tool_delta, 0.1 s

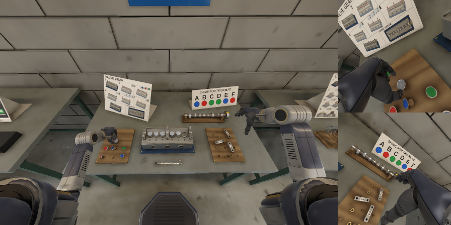R 390 495 356, 0 100 0, 0 0 100, 96, tips 15 -12 123, 21 106 124, 4 106 125, -13 107 122, -28 104 102. L -363 678 364, 0 100 0, 1 0 -100, 25, tips 15 -19 124, 15 -75 125, 6 -44 74, -10 -40 66, -22 -39 60. Base. Head 0 49. Camera 742, 0 75 66, 100 0 0

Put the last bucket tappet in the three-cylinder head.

R500500500 L499500516501499500500t500499500i500500500m500500500r500500500l500500500 B500500500
